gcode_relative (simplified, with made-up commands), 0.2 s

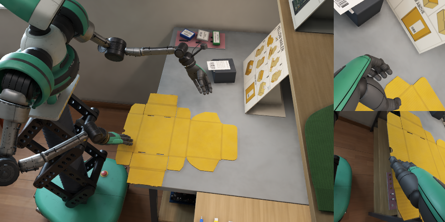R 254 -121 811, -9 -10 -99, 50 85 -14, 28, tips 55 104 75, 27 141 100, 4 153 102, -18 145 97, -39 121 88. L 640 225 913, 42 -74 -53, -35 -67 65, 53, tips 15 -13 125, 21 -81 126, 4 -81 125, -12 -82 122, -28 -84 109. Base. Camera 646 -1051 2000, -11 71 -70, 99 14 -1

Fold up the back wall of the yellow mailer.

T1 G91 G1 X-5.7 Y2.7 Z-13.4 A-1.0 B-0.1 C-0.8 S28.2
T2 G91 G1 X13.3 Y1.4 Z-13.5 A-9.0 B1.2 C11.6 S54.0
